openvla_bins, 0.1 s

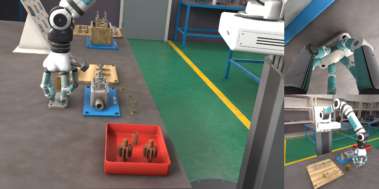R -272 1 1112, -9 93 35, -99 -4 -16, 31, tips 0 -17 147, 31 -11 147, 15 22 147, -16 22 146, -31 -10 146. Camera 441, 9 -93 -35

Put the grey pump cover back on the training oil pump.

128 127 128 128 128 128 18 128 132 124 122 130 123 124 123 123 132 123 123 134 131 123
